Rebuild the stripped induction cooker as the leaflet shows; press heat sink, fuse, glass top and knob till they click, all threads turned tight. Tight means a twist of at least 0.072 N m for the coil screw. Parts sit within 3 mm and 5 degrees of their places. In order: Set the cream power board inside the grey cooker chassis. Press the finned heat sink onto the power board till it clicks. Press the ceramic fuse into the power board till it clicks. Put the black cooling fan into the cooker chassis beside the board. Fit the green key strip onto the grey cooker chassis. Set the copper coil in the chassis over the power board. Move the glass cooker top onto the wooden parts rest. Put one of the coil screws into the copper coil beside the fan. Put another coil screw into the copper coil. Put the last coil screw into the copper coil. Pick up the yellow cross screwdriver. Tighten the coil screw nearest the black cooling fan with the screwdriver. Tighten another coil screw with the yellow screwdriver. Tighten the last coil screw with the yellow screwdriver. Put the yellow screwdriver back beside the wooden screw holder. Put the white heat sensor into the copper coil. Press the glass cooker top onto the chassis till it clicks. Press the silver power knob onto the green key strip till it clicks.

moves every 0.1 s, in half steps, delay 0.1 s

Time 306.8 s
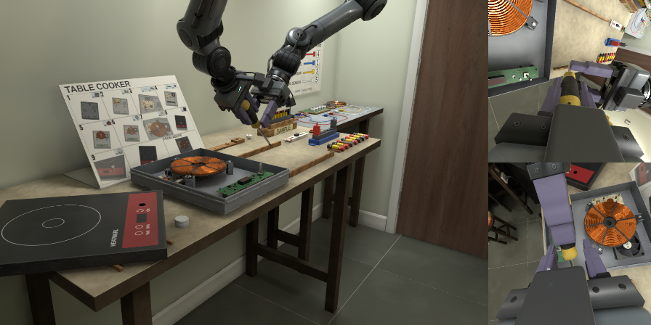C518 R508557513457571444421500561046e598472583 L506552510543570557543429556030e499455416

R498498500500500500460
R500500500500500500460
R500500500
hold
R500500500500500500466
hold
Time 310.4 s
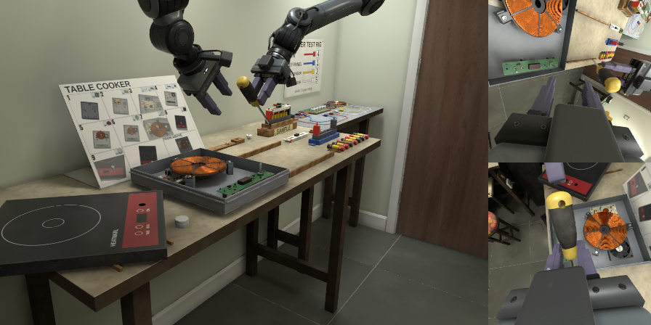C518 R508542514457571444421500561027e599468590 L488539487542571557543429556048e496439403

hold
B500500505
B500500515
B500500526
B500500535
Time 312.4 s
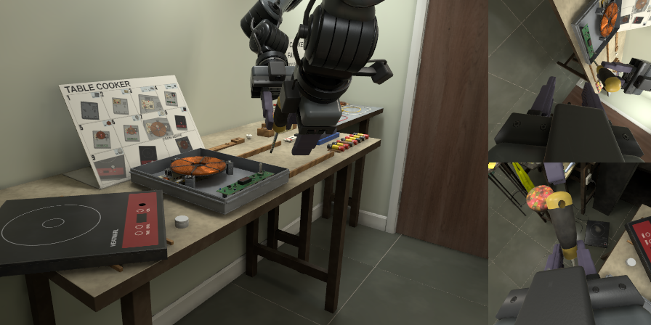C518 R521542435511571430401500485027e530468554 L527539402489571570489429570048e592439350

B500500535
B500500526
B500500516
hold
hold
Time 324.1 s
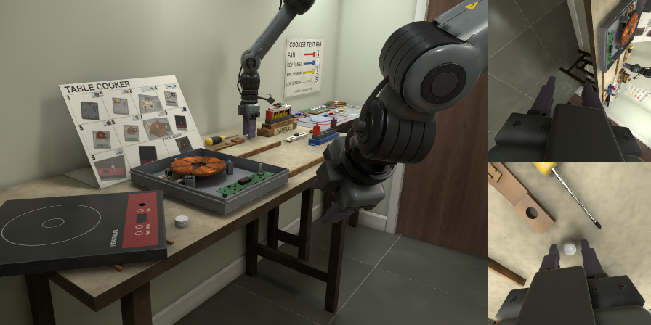C518 R508596637500600500461500592040e549466617 L535564396483571569483429569048e604464349

hold
R500500500500500500460
hold
hold
hold
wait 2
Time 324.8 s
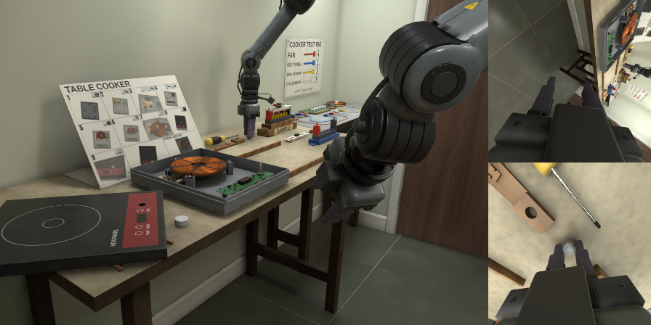C518 R508596637500600500461500592022e549466617 L535564396483571569483429569048e604464349

R500478500
R500440500
R495416493
R492416476
R486434446
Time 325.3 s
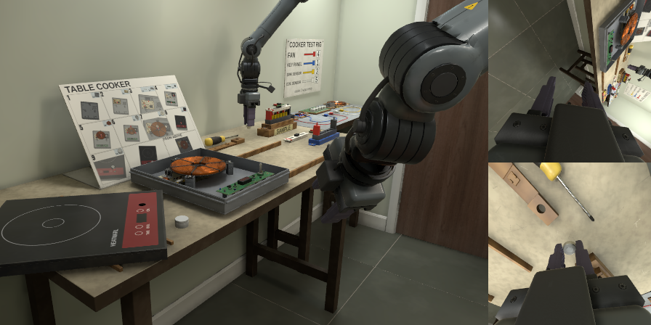C518 R507582636500600501461499592022e552456623 L535564396483570569483429568048e604464349

R475458414
R469478394e481498492
R466492388
R464500389
R468504388
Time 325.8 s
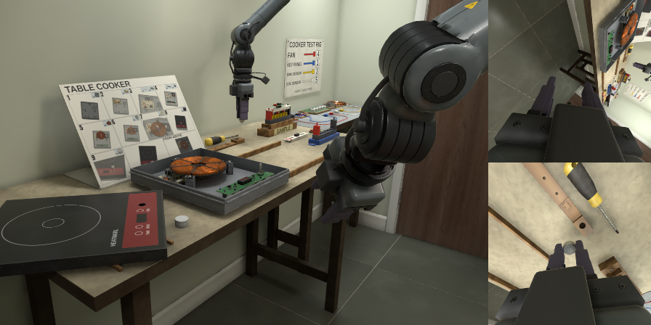C518 R499574610500600500461500592022e551450624 L534564396483571569483429569048e604464350

R468502388
R466500388
R466500388
R466500388e450536452
R466500388
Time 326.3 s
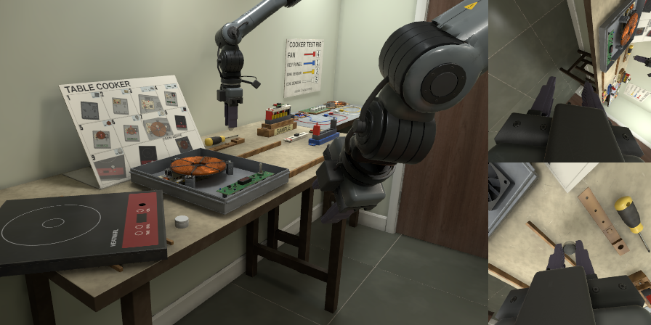C518 R489574575500600500461500592022e538463612 L535564396483571569483429569048e604464350

R466500390
R468502390
R468500388
R468500388
R468500390
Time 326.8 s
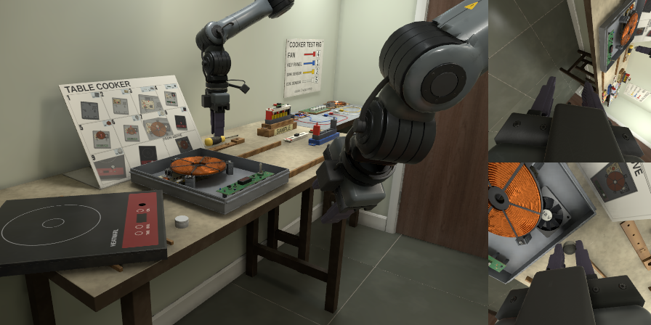C518 R479574544500600500461500592022e524473593 L535564396483571569483429569048e604464350

R466502390
R466504390e456514400
R472514401
R477532425
R488540455
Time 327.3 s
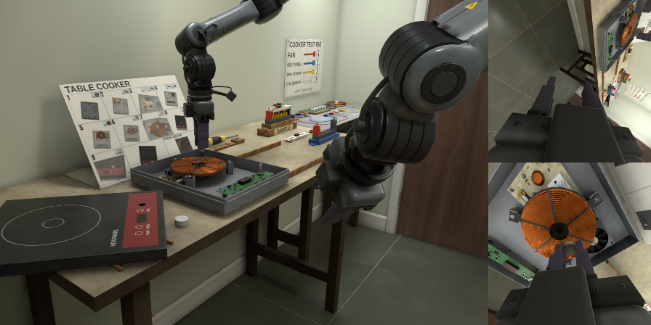C518 R471578517501600500461500592022e515478567 L534564396483571569483429569048e604464349

R495534483
R498522498
hold
hold
R500500500
hold
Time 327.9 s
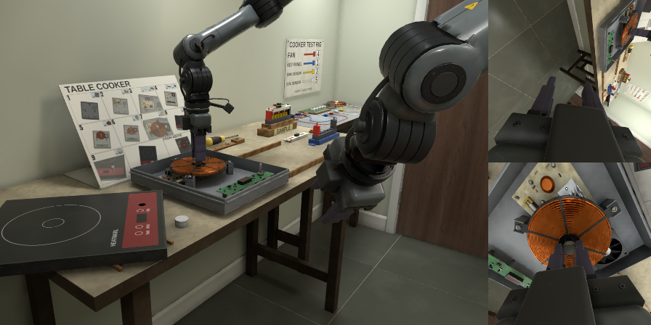C518 R470583515500600500461500592022e515480562 L535564396483571569483429569048e604464349

R500502500
R500506500
R502508500
R502508500
R500510500
R500510500
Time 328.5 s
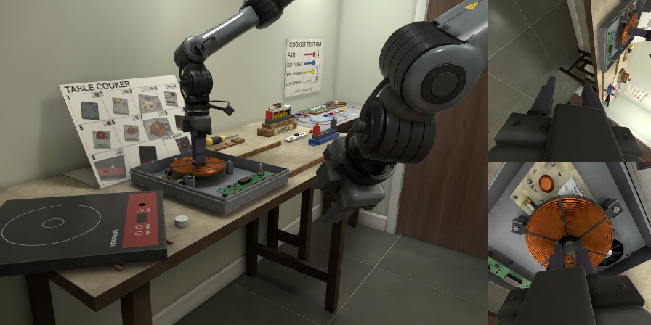C518 R470585515500600500461500592022e515480561 L535564396483571569483429569048e604464349

R500510500
R500510500
R502506500
R500500500
hold
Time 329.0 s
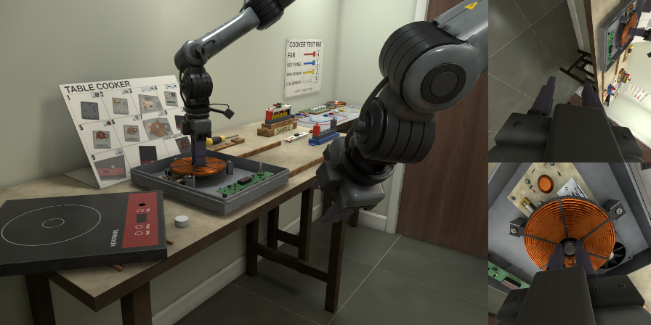C518 R470587515500600500461500592022e516481561 L535564396483571569483429569048e604464349

hold
hold
hold
hold
R500500500500500500510
R502500500500502500509
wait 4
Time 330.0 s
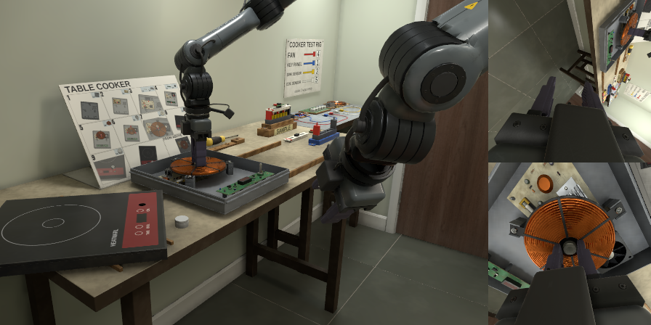C518 R470587515500600500462500593031e516481561 L535564396483571569483429569048e604464349

hold
R498486500
R498466500
R498452502
R500450502
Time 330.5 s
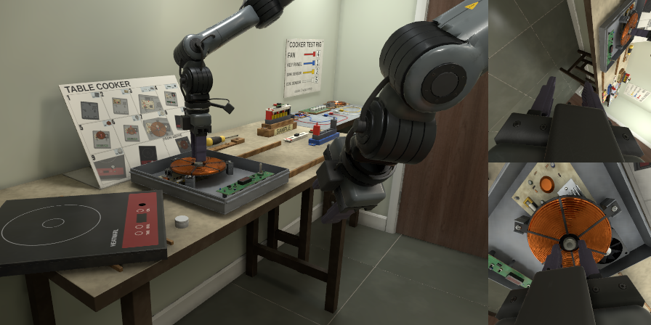C518 R470580515500600500462500593031e515479564 L535564396483571569483429569048e604464349

R500464500
R500484498
hold
hold
R500494500 L500496500
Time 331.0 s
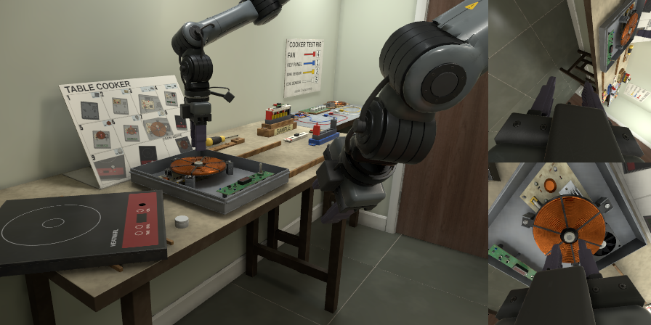C518 R470576515500600500462500593031e514478566 L535564396483571569483429569048e604464349

R500462500 L500480500
R500434500 L500468500
R498450502 L500476500
L500492500
hold
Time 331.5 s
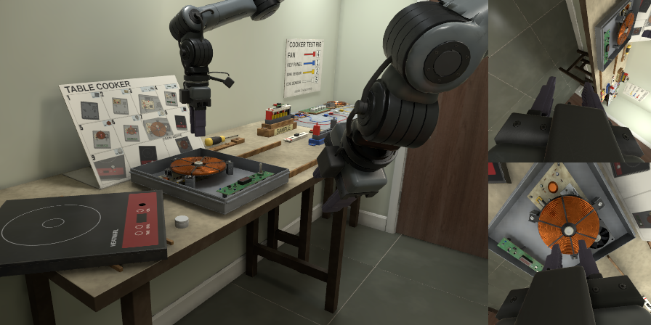C518 R470565515500600500462500593031e513474570 L535559396483571569483429569048e606461348

hold
hold
B504504499
B512512497
B521521496
B529528495
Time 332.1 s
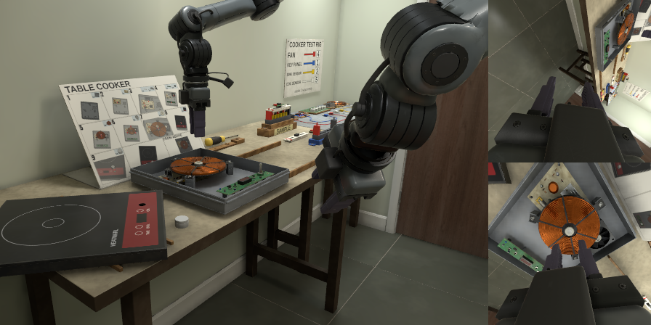C518 R469566514500600500463500593031e512474567 L533560394483570569483429568048e604461346

B535534493
B540539492
B543543491
B545544491
B545544491
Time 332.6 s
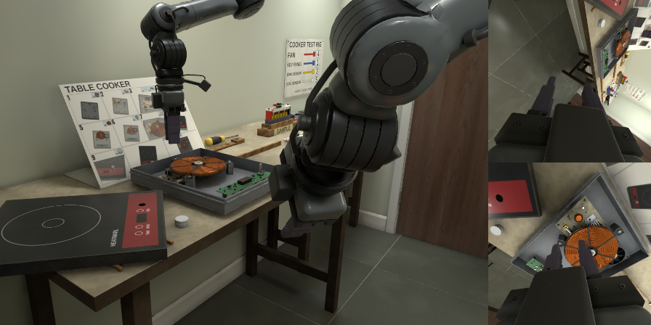C518 R452566491500600500465500594031e495474541 L512559370485571569486429569048e579461316

B543542491
B540539491
R502500500 B535533493
B528527495
B520520496
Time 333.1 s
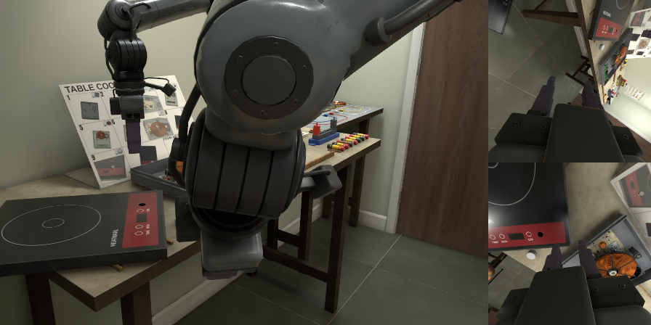C518 R435566469500600500468500595031e480474520 L491559347487571570488429570048e558461293

B512513497
hold
hold
B500500500
R500504500 L500504500
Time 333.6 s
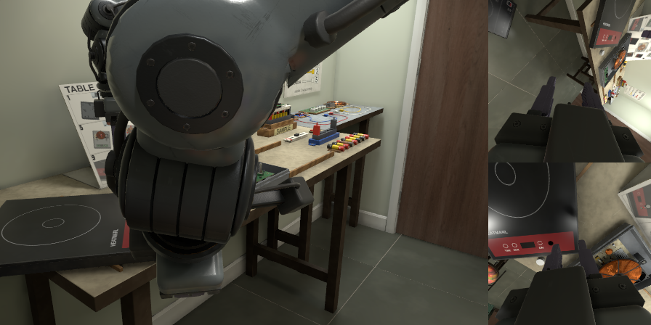C518 R432566466500600500469500595031e478474517 L487559342488571570488429570048e554461289

R499518496e500518500 L497516495e500518500
R500536500e500536500 L500536500e500536500
R502546502e500544498 L503548505e500546500
R498546500e500544498 L500548500e498546502
R498546498e500542498 L498546498e498544502
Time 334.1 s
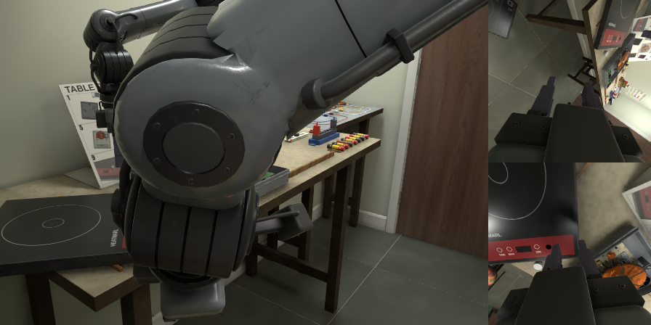C518 R432573466500600500469500595031e478481516 L487566342488571570488429570048e554468290

R500542500e500540500 L500540500e500540500
R500538502e500540502 L500538500e500538500
R500530502e499538504 L500530500e503534496
R500514500e499522504 L500516500e505520497
hold
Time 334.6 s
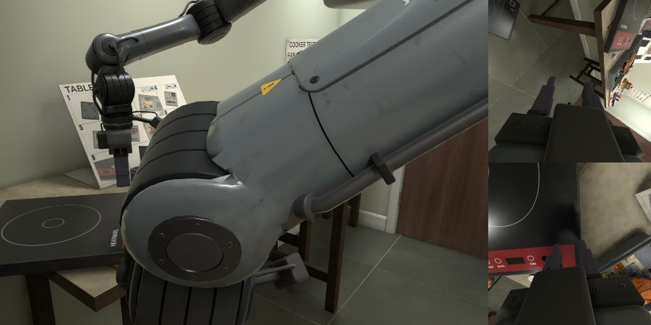C518 R431585466500600500469500595031e478493517 L487578342488571570488429570048e554480289

hold
hold
hold
R494476501500492500540e487476506 L468498529486520512540
R485452503500482500540e476452510 L435494555472540521540
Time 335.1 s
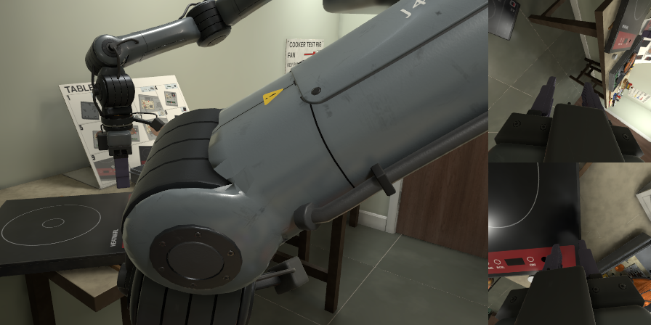C518 R432584465501600500468500595031e477491517 L486578342489572569490430571048e552481290

R472458509500464500540e471442503 L414490567469548527540
R472482509500448500540e473450493 L419492564467548526540
R474494507500440500540 L426494559465546526540
R470496509500440500540 L423494561467546524536
R468496510500440500537 L421494563470548521500
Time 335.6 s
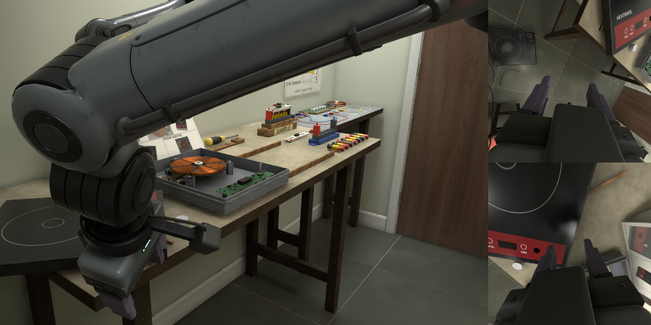C518 R425577467500600500431500572064e471480516 L465576360495588547540459582080e528487301

R466496508500440500500 L421494563470550517500
R466496508500440500500 L423496561469552513500
R468496508500440500500 L423498561470554509500
R468494510500440500500 L423498561470554507500
R468496510500440500500 L423498561470554507500
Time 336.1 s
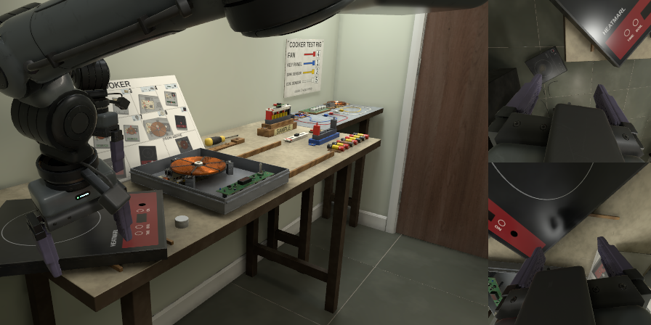C518 R416576469501600500404501528094e468476511 L445575376499597525578485561094e504486320

R466496508500440502500 L423498561470554507500
R470498509500444502500 L428498558473550505500
R482508507500466500500 L455508536481532503500
R496520501500488500500 L486520510
R505518495 L503518494
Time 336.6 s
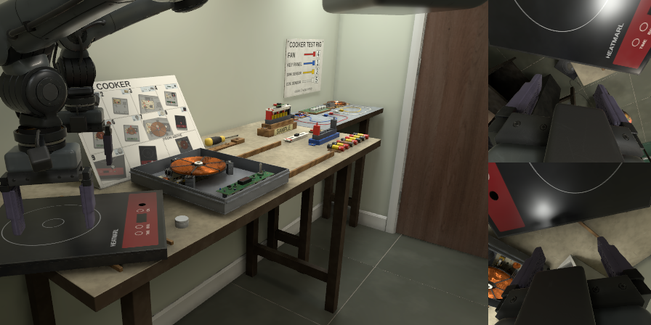C518 R408576472500600500402500478094e466474503 L426576391500600500598500521094e485479358

hold
R496500501
hold
hold
hold
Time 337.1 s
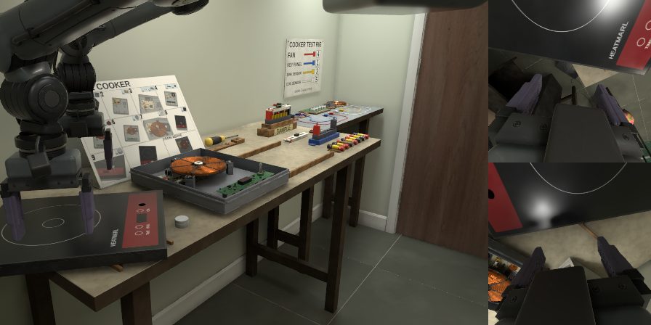C518 R408578472500600500403500478094e466475503 L427577391500600500598500522094e485480358

hold
R500522500 L500524502
R500546498 L498548502
R503554496 L501556504502500500500
R499548496 L499550504
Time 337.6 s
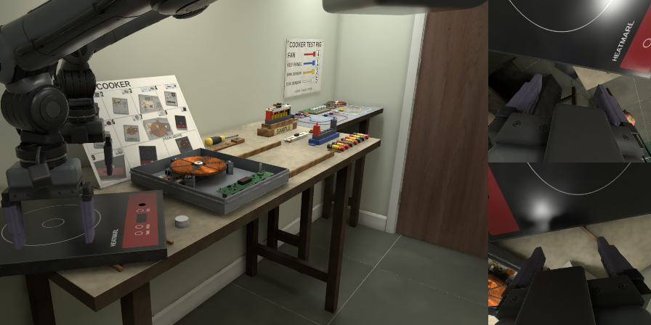C518 R408583472500600500403500478094e466478499 L426582391500600500598500522094e485482362

R498542498 L498542502
R500534498 L497534504
R500528498 L499530504
R498526498 L502530502
R501520496 L497518504
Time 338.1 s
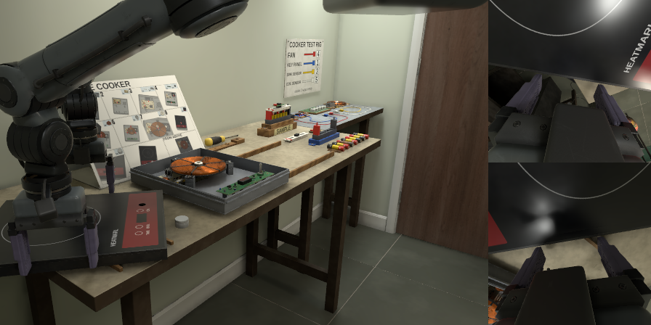C518 R408594471500600499403500478094e470487485 L426595392500600501598500522094e489488379

R501508492e502502490 L494506509e505502525
R500498492e503496484 L493500513e505496519
R499496486e502496490 L500502510e508500522
R503502482e501500496 L499502516e505506517
R506500477e501500494 L498502522e501498506
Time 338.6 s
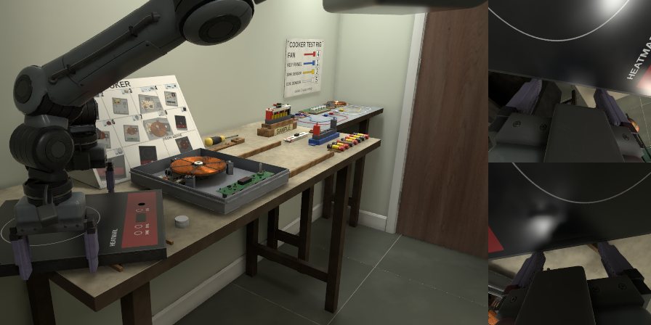C518 R408596470500600501403500478094e470487484 L426596393500600500597500522094e490489384

R507500475e501500494 L498502524e498494500
R505502472e501500496 Le498496502
Re501500496
L497502526
hold
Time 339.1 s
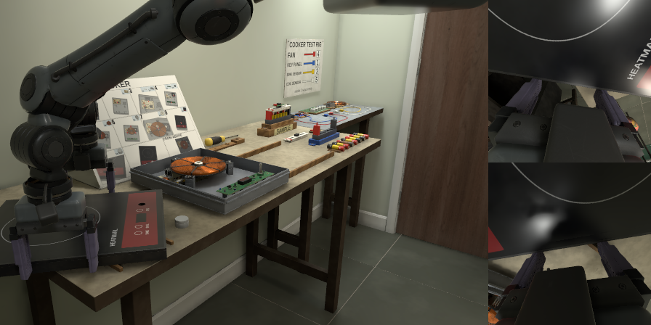C518 R409596470500600502402500478094e470487484 L426596393501600499598500522094e490488383

hold
hold
R507490473 L500494522e491488484
R505476472 L500478524e479472459
R501454472 L495452526
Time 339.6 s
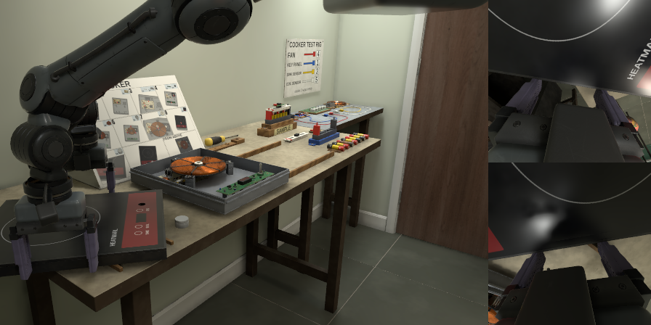C518 R409595470500600502402500478094e469485488 L426595393501600499598500522094e487486379

R501438474 L493434525
R503430474 L493426527
R509432475 L501428527506500501500
R519436473492500499500 L511432527e488450447
R528438473 L520436526
